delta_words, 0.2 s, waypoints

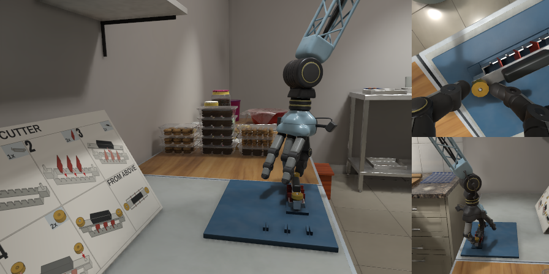R 253 263 826, -5 100 -4, -68 -7 -73, 28, tips 0 -27 175, 30 110 168, 0 24 178, -30 111 168. Camera 334, 0 19 98, 100 2 0

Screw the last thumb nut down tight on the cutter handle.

R right 0 tipaway 0 open 1t500500500i500513490m500499500r500512491
